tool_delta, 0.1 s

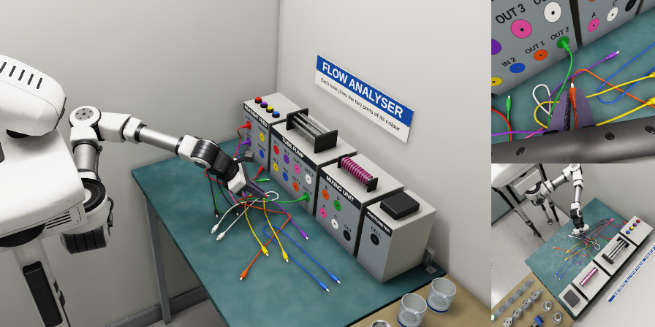R 41 933 1144, 69 71 11, 16 0 -99, 10. Base. Camera 1028, 0 58 81, 100 0 0

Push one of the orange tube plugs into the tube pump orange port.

R522473527522500479490 B500500500
